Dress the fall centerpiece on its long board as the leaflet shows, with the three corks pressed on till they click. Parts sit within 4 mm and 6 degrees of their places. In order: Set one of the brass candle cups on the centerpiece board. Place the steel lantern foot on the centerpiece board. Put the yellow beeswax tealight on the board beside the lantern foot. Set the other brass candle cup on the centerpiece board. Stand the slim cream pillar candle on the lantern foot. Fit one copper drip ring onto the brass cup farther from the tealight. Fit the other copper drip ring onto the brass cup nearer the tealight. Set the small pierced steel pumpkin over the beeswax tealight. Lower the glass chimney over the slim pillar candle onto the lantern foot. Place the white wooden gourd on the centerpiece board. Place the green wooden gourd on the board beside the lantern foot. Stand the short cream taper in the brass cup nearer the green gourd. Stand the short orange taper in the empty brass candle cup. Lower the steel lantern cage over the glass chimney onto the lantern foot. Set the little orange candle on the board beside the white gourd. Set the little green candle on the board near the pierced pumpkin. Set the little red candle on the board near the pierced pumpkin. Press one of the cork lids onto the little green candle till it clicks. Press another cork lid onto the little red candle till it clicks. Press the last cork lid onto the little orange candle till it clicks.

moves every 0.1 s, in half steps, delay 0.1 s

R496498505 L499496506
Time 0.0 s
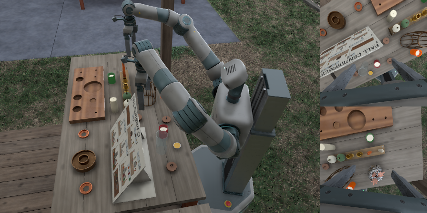C544 R459709588500600499515501599128e536666609 L487699466501600502517498599128e527643404

R489496505 L484482494500496500500
L474468487500492500500
L457464469497484500500
L434470448497474500500e501532418
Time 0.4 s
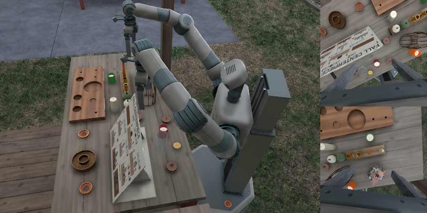C544 R459709588500600499515501599128e537666609 L485697465501600503515497599128e528643403

L414484431497466500500e497538412
L405492420497460500500e494544409
R492496506 L405500417496460501500e490548409
L406504419496460501500e488548413
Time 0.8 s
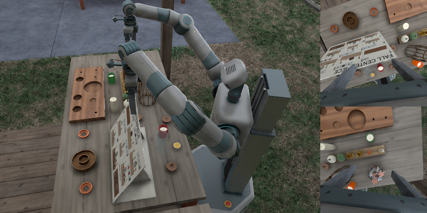C544 R459709588500600499514501599128e537666609 L473694453501600502495498600128e526644402

L409508422496460501500e488548413
L414512426497462502500e487548416
L425516435497468502500e489548415
L439520448498476501500e493546414
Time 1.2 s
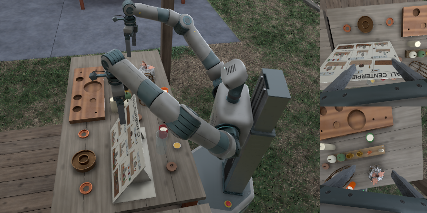C544 R459709588500600499514501599128e537666609 L459697440501600501472499596128e522648401

L457518467498484501500
L473516482
L484508494
hold
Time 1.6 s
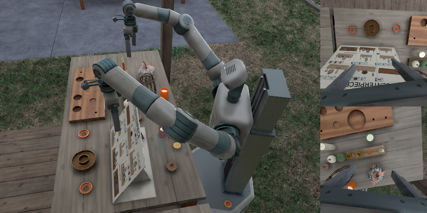C544 R459709588500600499514501599128e537666609 L453701434500600501464499593128e519651399

hold
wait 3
L491494501
L488492501
L485490503
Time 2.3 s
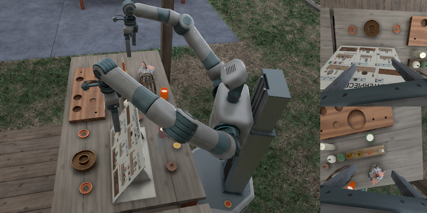C544 R459709588500600499514501599128e537666609 L453701434500600500464499593128e519651399

hold
hold
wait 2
R492494506 L490492500
R492488506e500488497 L490486500e511518426
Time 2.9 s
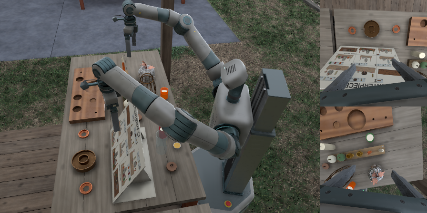C544 R459709588500600499514501599128e537666609 L452701434500600500464499593128e518651400

R492478506e500476497 L491476501e511508426
R491468504e502464499 L491464501e511494426
R491456504e502454499 L493452500e510484424
R492446506e502446496 L490442500e511478426
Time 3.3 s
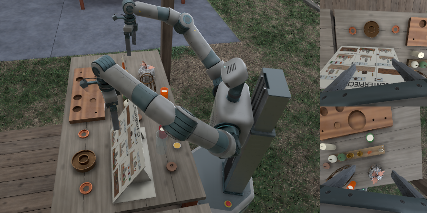C544 R459706588500600499514501599128e537663609 L452698434500600500464499593128e519648400

R492436506e500442493 L490432500e511474429
R492434506e501442492 L490432500e511474429
R489438505e500442493 L491436501e511476426
R490444507e502444496 L491442501e512476423
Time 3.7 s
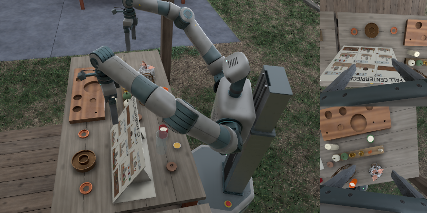C544 R459696588500600499514501599128e536655609 L452688434500600501464499593128e518640401

R490448507e502444499 L491446501e511476421
R492448506e502444499 L490444500e512476420
R492444506e503444498 L490442500e512476420
R492444506e503444498 L490444500e512476420
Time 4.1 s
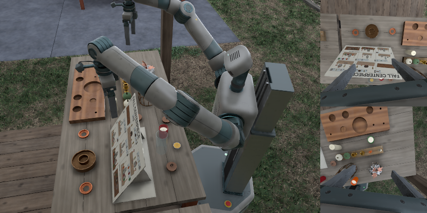C544 R459687588500600499514501599128e536646608 L452679434500600500464499593128e518631401

R490446507e503444498 L491444501e512476420
R490446507e502442496 L491442501e512476420
R489448505e502444496 L490444500e512476420
R491448504e502444496 L490444500e514478419
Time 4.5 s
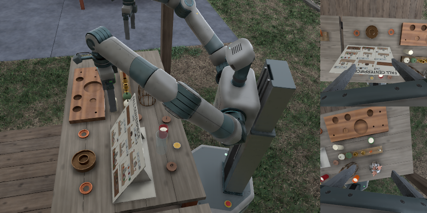C544 R459679588500600499514501599128e536637608 L452670434500600501464499593128e518622402

R491448504e503446498 L490446500e513478418
R490446507e503444498 L490444500e513478418
R490446507e503444498 L490446500e513476418
R490446507e503444498 L491444501e513476418
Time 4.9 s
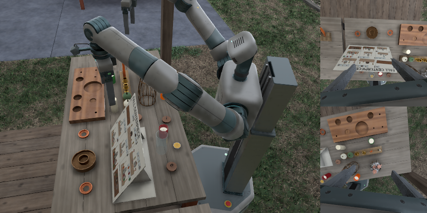C544 R459670588500600499514501599128e536628608 L452662434500600501464499593128e518613402

R489448505e502444496 L491444501e513476418
R490448507e502442496 L491444501e513476418
R490446507e502442496 L490444500e513476418
R490444507e502442496 L490442500e513476418
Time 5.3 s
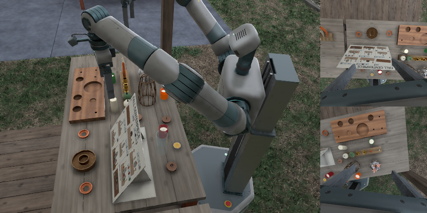C544 R459661588500600499515501599128e536620608 L452653434500600500464499593128e518605402

R489444505e502442496 L490442500e515476416
R489446505e502442496 L490442500e513476415
R489450505e503442498 L490446500e515476414
R489456505e504444502 L490454500e514478412
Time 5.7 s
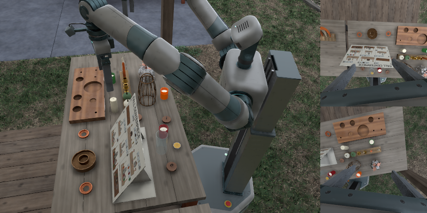C544 R459653588500600499515501599128e536611609 L452644434500600500464499593128e518596402

R490466507e504454502 L490464500e516488411
R490478507e504468499 L491474501e514504412
hold
hold
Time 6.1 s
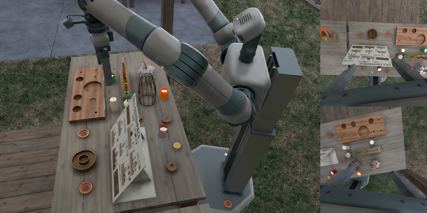C544 R459647588500600499514501599128e536604610 L452639434500600500464500593128e518588401

R489494505
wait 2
L490494500
R488496504500502500500
R487498492500508500500
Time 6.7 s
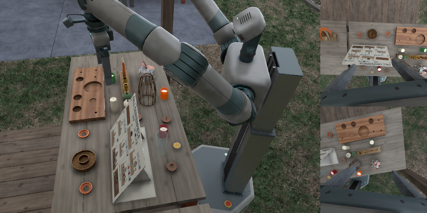C544 R459647588500600499515501599128e536604609 L452638434500600501464499593128e518588401

R484502474500518500500
R479512453502530499500
R478524437502540499478
R477544428502544499500
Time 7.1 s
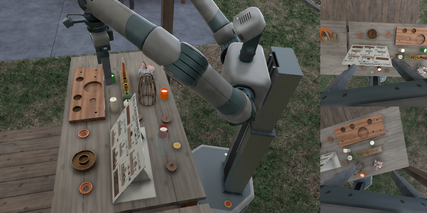C544 R458648583500600499526501596128e536603608 L452638434500600500464499593128e518588401

R476564424499546498460e480492465
R475584427499546498469
R476600431499544498462
R480612436500540500500
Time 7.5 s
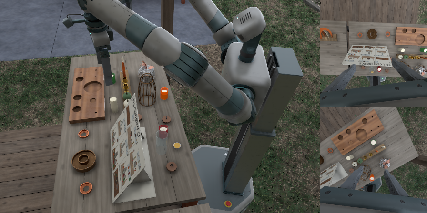C544 R455660569500600500551500586060e533603604 L452638434500600501464499593128e518588401

R480620443500536500500
R483624451498530501500e452538477
R485628457498528501500e447546476
R486630463498524501500e446548472
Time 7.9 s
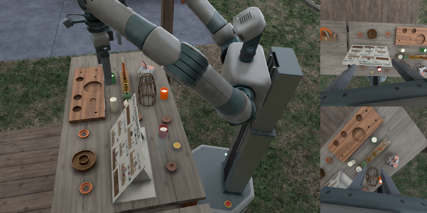C544 R453681559500600500568500573050e528607604 L452638434500600501464499593128e518588401

R487630468500520500500e443548464
R487632475500516500500
R489634478500514500500e438572470
R491636484500512500500
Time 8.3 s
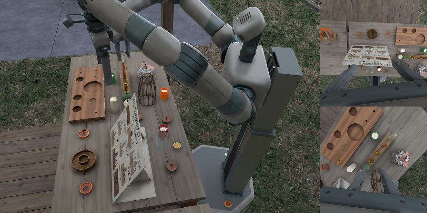C544 R451703553500600500576500565050e522616604 L452638434500600501464499593128e518588401

R492636489498510501500
R493630493
R495620496500504500500
R494602499500504500500
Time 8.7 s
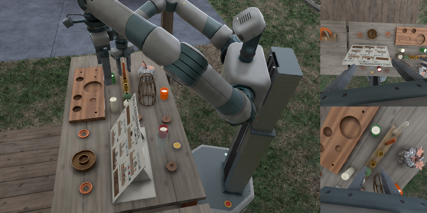C544 R451726550500600500580500560050e516628605 L452638434500600500464499593128e518588401

R496580501e454568466
R495554503e462558470
R495532503
R493516505
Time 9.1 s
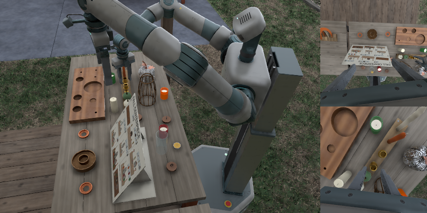C544 R451740549500600500581500559050e513637605 L452638434500600501464499593128e518588401

hold
hold
hold
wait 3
R494498509
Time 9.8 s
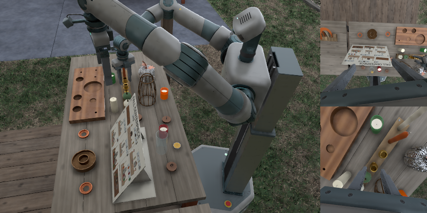C544 R451741549500600500581500559050e512639606 L452638434500600501464499593128e518588401

R492498510
hold
R493500507
hold
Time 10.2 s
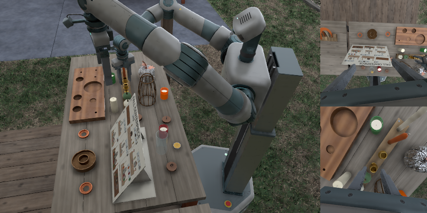C544 R450741550500600500581500559050e512639606 L452638434500600501464499593128e518588401

hold
R496504505
R497526502
R498548501
R498554501
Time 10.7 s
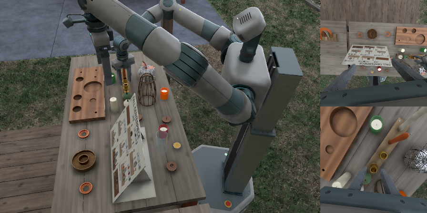C544 R450743550500600500581500559050e512640606 L452638434500600501464499593128e518588401

R498546504
R496528505
R496516505
hold
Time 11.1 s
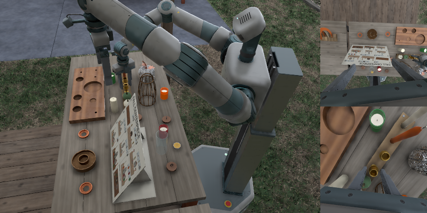C544 R450750550500600500581500559050e511644605 L452638434500600500464499593128e518588401

hold
hold
R496500505500500500460
R496500505500500500460
R496500505500500500460
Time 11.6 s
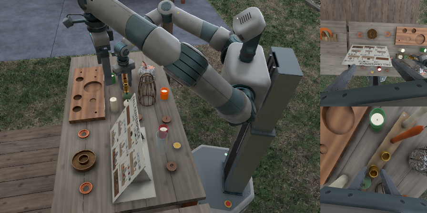C544 R450751550500600500580500559048e510645605 L452638434500600501464499593128e518588401

R496500505500500500490
R496486505500500500490
R496464505499500498490
R497432507e486472463
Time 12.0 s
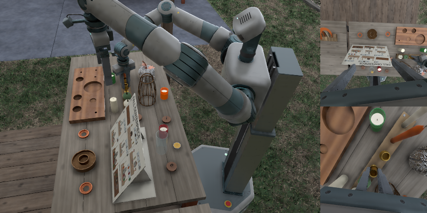C544 R450751550500600500580500559026e511645606 L452638434500600501464499593128e518588401

R499402513
R504384524
R512380538
R520386552
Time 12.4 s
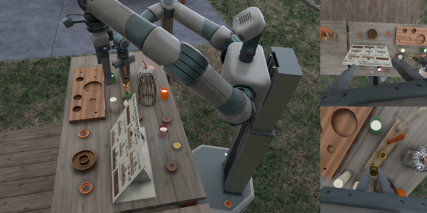C544 R451736551500600499580501560026e514637607 L452638434500600501464499593128e518588401

R524392566e529450509
R531402579502500499500
R536412590
R541424596
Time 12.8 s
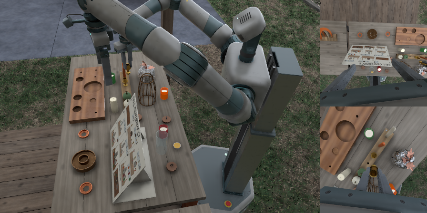C544 R456718560500600499580501560026e524628615 L452638434500600501464499593128e518588401

R544434604
R544446608e549486539
R547458611e552490539
R543470607e547496535
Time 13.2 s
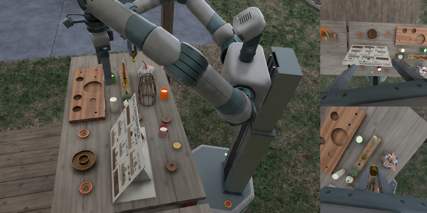C544 R464706577500600499580501560026e537624626 L452638434500600501464499593128e518588401

R540480594e541502530
R528488575e525504519
R520494557e511502509
R509496538
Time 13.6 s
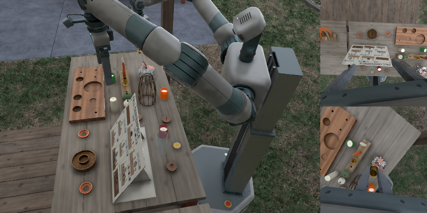C544 R472702593500600499580501560026e548625635 L452638434500600501464499593128e518588401

hold
hold
hold
hold
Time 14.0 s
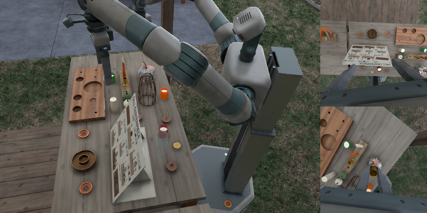C544 R474701597500600500580500560026e551626637 L452638434500600501464499593128e518588401

B500500502
B500500509
B499501521
B497502533
B494503543
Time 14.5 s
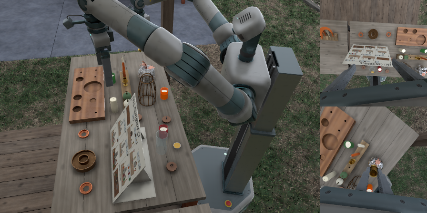C544 R470702594500600499579500562026e547626636 L453638431500600500462500592128e520588399

B492503553
B491503561
B492503568
B492503573
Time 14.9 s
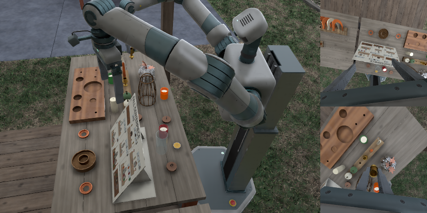C544 R458702571500600500569500572026e529625625 L464639407500600500449500586128e537588385

B493503577
B494503580
B494503582
L502490503 B494502582
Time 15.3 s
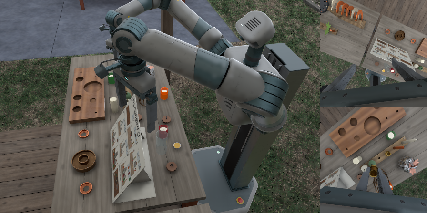C544 R446702534501600500551500586026e505625603 L489639375500600500431500572128e566587370

B494502580
L509486509 B494502578
B495502573
L506490505500500500500 B495501565
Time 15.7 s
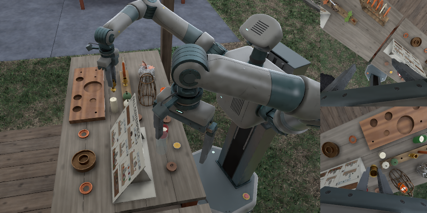C544 R443703492501600500530500596026e484625575 L521639348500600500416500554128e601586362

B495501558
B496501550
B497500541
B497500531
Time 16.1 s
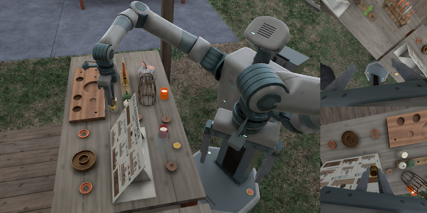C544 R447702461500600500512500599026e473625552 L550639334500600500407500538128e628585361

B498500521
B499501510
hold
hold
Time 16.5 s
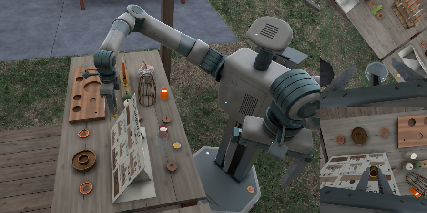C544 R450702450500600500505500600026e470624543 L562639330500600500405500532128e639585363

hold
R490500524500498500500 L506498508
R473502548500496500500e476540463
R446506580500494500500
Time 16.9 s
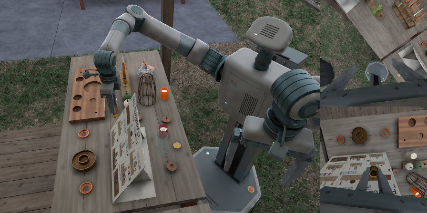C544 R450702451500600500505500600026e471624543 L562639330500600500405500532128e639585362

R425508602499492498500
R413516613500490500500
R411524614500490500500
R415534611501492502500e485540496
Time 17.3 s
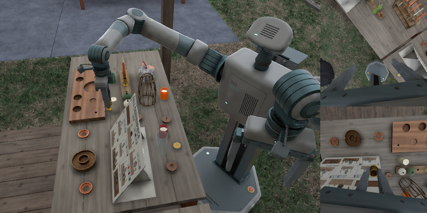C544 R440705465501600499500501600026e470634555 L563639331500600500405500532128e640586362

R416542610501492502500
R420554605501492502500e481548487
R420566602501492502500e480556485
R427580595501492502500e479550478
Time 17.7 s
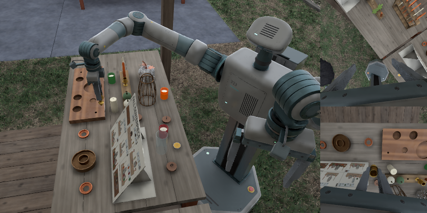C544 R426713483501600499494501600026e472642564 L564639331500600500405500532128e641586362

R433590586501494502500e478546472
R446596572501494502500e477538464
R458596554
R472588537
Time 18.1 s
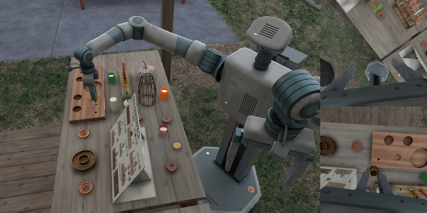C544 R415728497502600499490501599026e472651569 L563639331500600500405500532128e640586362

R483572524
R490548514
R494528509
R496510505
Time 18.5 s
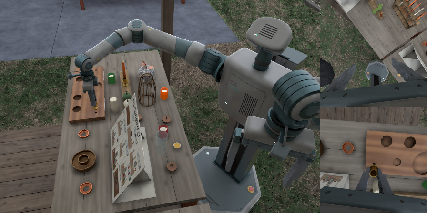C544 R411742502501600500489500599026e471656569 L563639331500600500405500532128e640586362

hold
L495492503
hold
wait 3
R500492507
